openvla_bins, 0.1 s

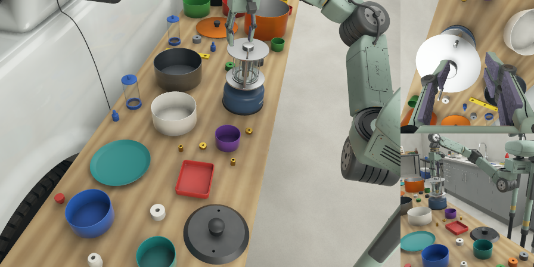R 126 -303 1069, 1 71 71, -98 15 -14, 54. Base. Camera 847, -1 -70 -71

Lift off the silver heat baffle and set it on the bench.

135 123 133 128 128 128 115 128 128 128
